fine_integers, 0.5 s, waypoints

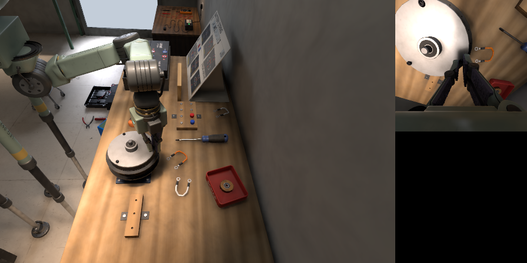R 626 -336 118, 0 0 -100, 94 35 0, 8. Camera 649 -766 636, 18 66 -73, 98 -19 7
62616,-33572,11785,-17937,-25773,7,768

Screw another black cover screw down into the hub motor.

62755,-33438,11787,-12224,-28945,-6,1386
